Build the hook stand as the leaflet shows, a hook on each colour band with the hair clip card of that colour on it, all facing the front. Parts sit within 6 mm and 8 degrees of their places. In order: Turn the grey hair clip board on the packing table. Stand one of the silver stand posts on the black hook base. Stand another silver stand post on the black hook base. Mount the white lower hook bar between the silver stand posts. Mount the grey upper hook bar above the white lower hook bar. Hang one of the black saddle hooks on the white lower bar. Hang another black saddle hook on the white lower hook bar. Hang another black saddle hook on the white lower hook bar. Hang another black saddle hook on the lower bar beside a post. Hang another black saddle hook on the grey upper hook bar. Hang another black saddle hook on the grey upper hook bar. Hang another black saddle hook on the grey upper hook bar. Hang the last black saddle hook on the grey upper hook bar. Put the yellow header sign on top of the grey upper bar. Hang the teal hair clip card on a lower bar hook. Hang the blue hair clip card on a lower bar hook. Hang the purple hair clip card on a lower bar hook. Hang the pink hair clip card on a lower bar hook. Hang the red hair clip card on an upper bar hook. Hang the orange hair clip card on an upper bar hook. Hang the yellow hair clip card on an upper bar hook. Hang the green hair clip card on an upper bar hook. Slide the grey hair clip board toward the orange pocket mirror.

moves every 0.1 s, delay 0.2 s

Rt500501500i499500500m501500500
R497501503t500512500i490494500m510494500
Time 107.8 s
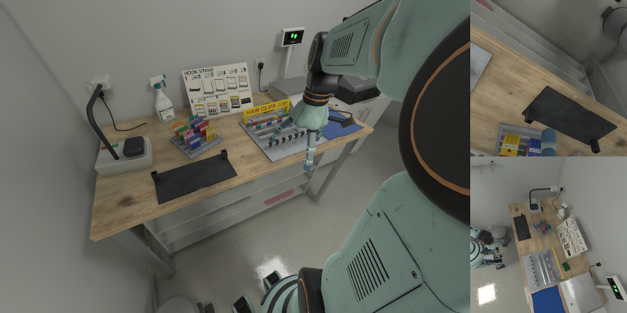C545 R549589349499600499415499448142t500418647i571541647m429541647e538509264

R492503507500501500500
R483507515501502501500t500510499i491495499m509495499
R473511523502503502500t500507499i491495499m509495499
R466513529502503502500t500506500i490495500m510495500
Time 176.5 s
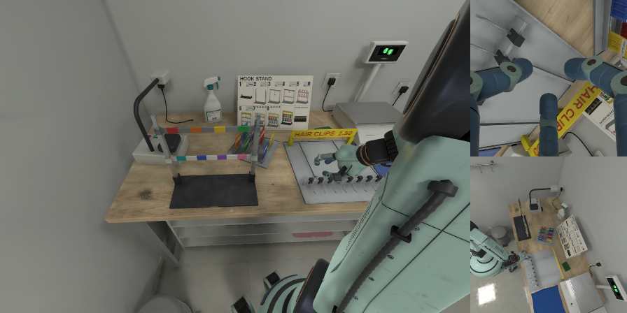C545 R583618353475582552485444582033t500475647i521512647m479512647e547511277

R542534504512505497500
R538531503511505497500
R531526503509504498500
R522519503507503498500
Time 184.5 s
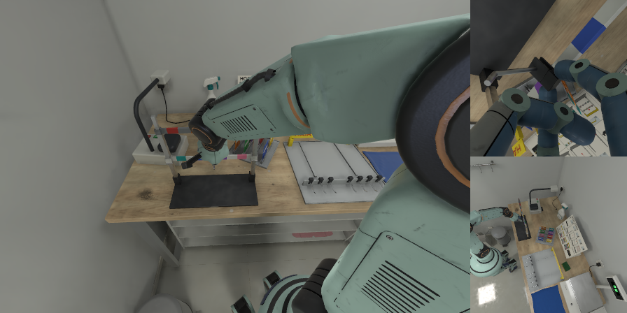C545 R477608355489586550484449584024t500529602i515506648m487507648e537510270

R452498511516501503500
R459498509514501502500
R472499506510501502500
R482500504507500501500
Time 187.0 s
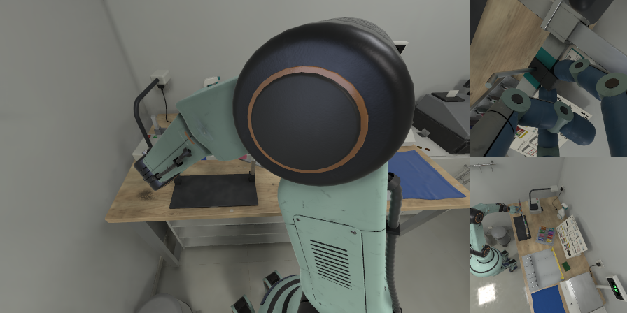C545 R451614361488563577493422563024t500529602i515506648m487507648e517517282

Ri503502500m497502500
Ri503502500m497502500
hold
Ri503502500
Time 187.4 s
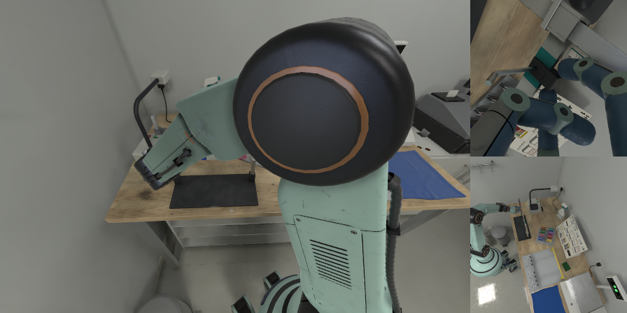C545 R451614361488563577493422563029t500529602i518508648m483509648e517517282

Ri503503500
R500500500
Ri502503500
hold
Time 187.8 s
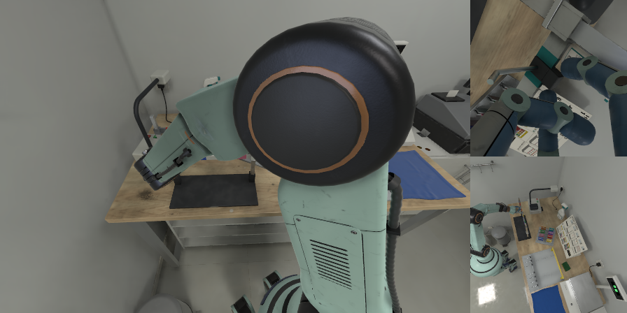C545 R451614361488563577493422563032t500529602i520510648m481510648e517517282

Ri501500501
Ri501498501
R500498498i501497502
R501495495i500496501
R503490491i499496501
R506488487498500499500i499499499
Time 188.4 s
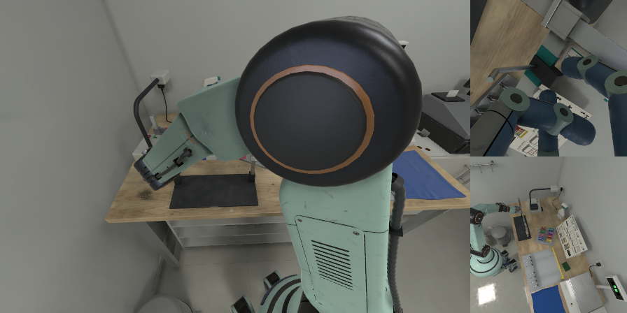C545 R451612360488563577493422563032t500529602i521509649m481510648e518516281

R516491485494500499500i499502498m500501499
R528497485491500499500i500504498m499501499
R540504485487499498500m499501499
R547510485484499498500
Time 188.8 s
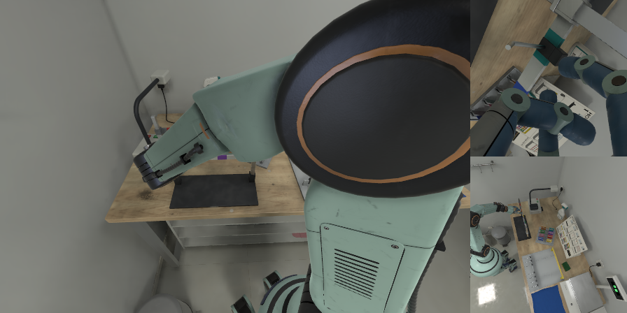C545 R457609355489567573492426567031t500529602i519508648m481510648e523514277

R549511485482499498500
R549511484482498498500
R549511484482498498500
R551512484482499497500
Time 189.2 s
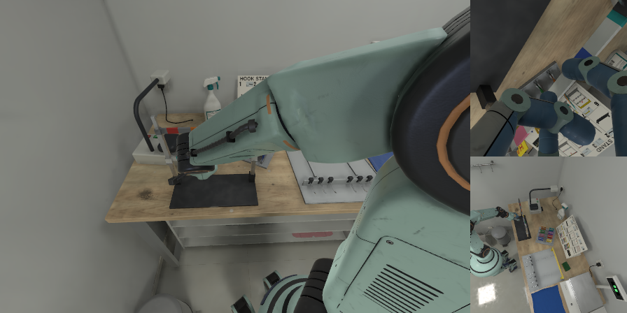C545 R477613348489583555489444582033t500529602i520511647m480511647e537510270

R550512485482499497500
R549512485482499498500
R549512484482499498500
R549512485483499497500
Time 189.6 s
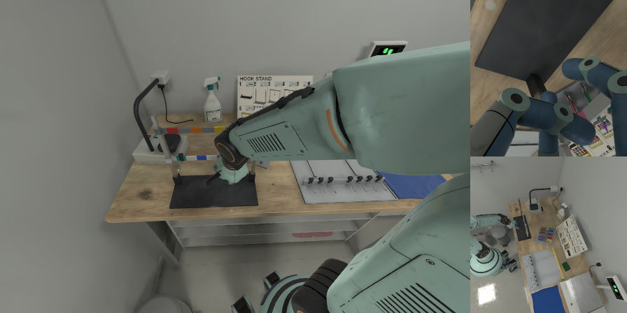C545 R501619339490595529486470594033t500529602i520511647m480511647e544508260

R550512488486499497500
R550512492489499498500
R551512497493500498500
R550511502498501498500
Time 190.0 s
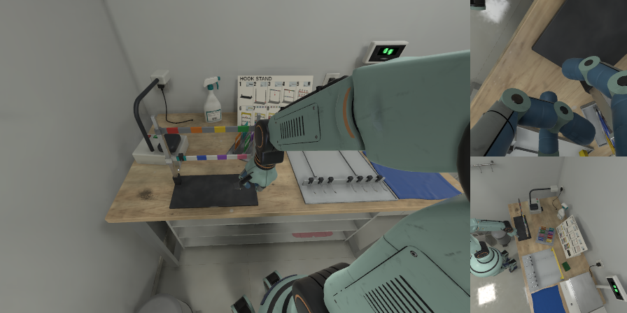C545 R523624333491599509484490598033t500529602i520511647m480511647e541508259

R550511507504502498500
R550511512508503498500
R550511515511503499500
R550511516512502499500
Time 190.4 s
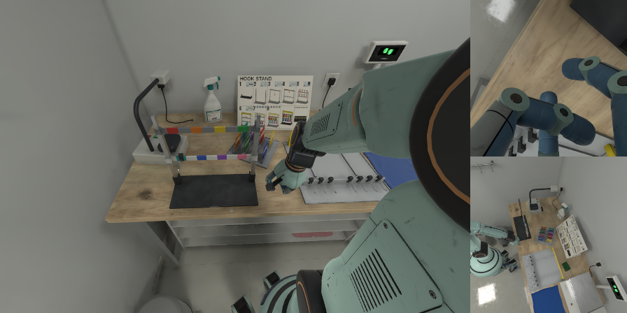C545 R542628336492599512486487598033t500529602i520511647m480511647e539509262

R551511517513503498500
R552511517514503498500
R551511517513503499500
R551511517513503499500
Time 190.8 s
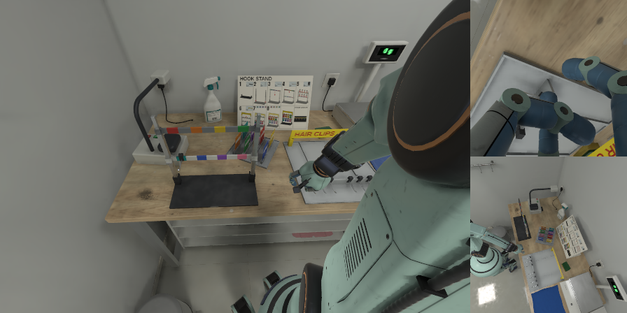C545 R564632344493595530490469595033t500529602i520511647m480511647e539509270

R552511518514503499500
R550510517514503499500
R545509515512503499500
R538508513510503499500
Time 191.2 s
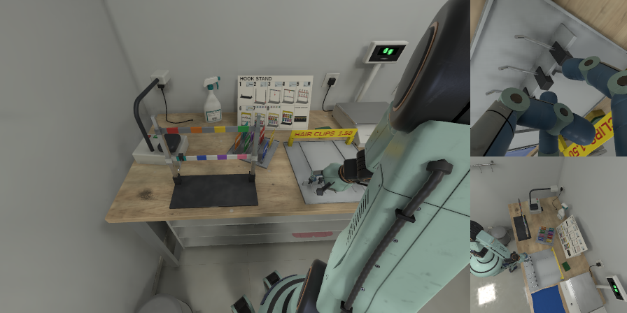C545 R586637351494587548493451587033t500529602i520511647m480511647e549512283

R527505510508502499500
R517503506505501499500
R508502503
R502501501501501500500
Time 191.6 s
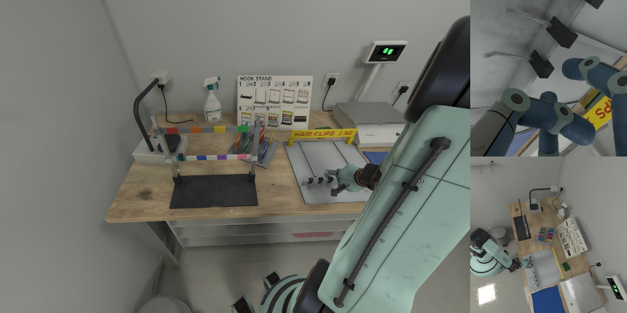C545 R600640357496580560496440580033t500529602i520511647m480511647e561516291

hold
hold
hold
hold
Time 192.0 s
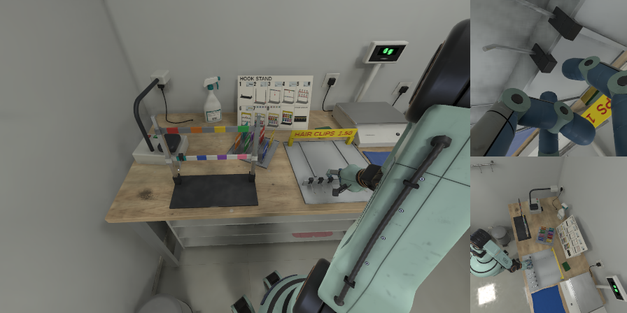C545 R602640357497579561496439579033t500529602i520511647m480511647e563517292

R499503501
R499506502
R500510504
R501513505
R501511504
R500507503
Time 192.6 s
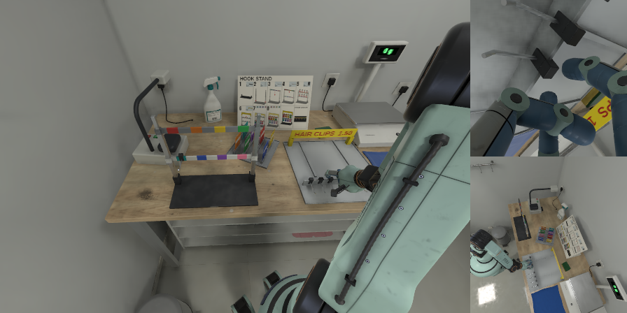C545 R602642358497579561496439579033t500529602i520511647m480511647e565518295

hold
hold
R500500500
hold
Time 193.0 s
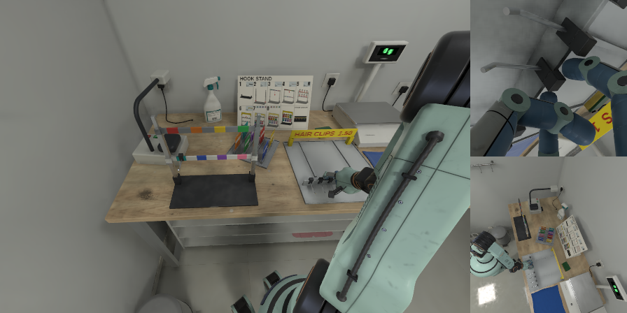C545 R602646359497579561496439579033t500529602i520511647m480511647e567520297

Ri497499501m503498501
hold
Ri497499501
Ri496498500m504498500
Ri496498499m505498499
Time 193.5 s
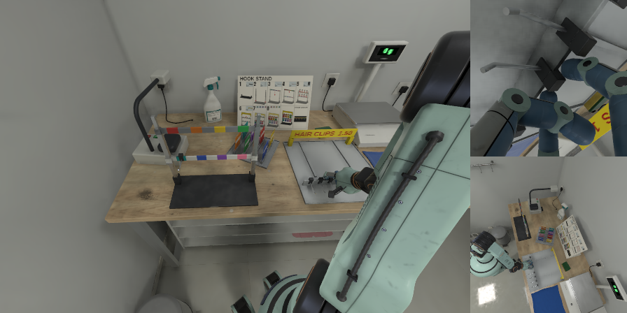C545 R602646360497579561496439579031t500529602i518510648m482510648e567520297

Ri495497499m505497499
Ri495497499m505497499
Rm505497498
Ri494497498m507497497
Ri492497497m508497497
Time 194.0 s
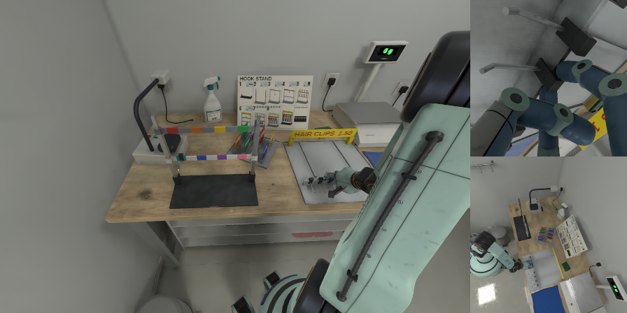C545 R602646360497579561496439579025t500529602i515508648m486508648e567520297

hold
Ri492498497m508498497
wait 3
R500497500
R500492500
R500485500
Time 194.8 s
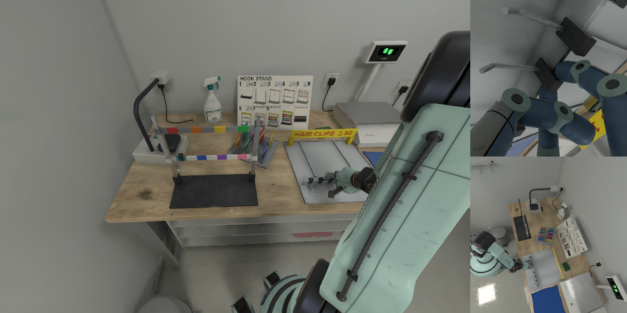C545 R602646360497579561496439579024t500529602i514508648m486507648e567520297

R499480500499500501500
R492479502497499502500
R482481502495498502500
R469484502491497504500
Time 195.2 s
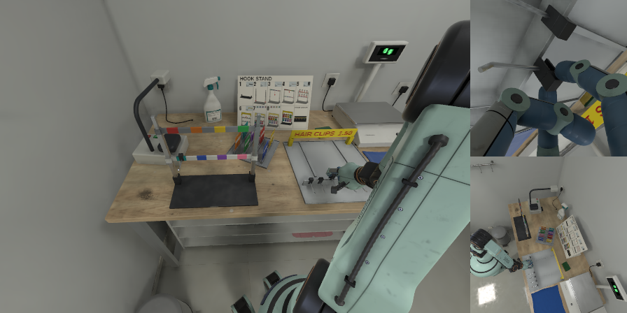C545 R601639360496580560497440580024t500529602i514507648m486507648e563518293

R458487503488496506500
R452489503486495506500
R450489502486495505500
R451489500487496504500
